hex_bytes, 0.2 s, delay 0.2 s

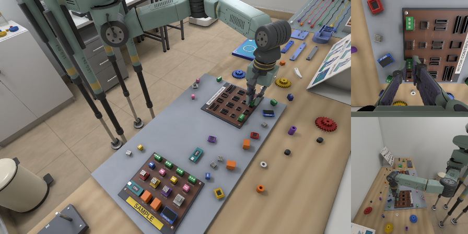R 243 517 515, 0 100 0, -76 0 65, 13. Base. Camera 570, -8 75 66, 99 10 0

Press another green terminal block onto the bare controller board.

80080082E800800800F30800800800
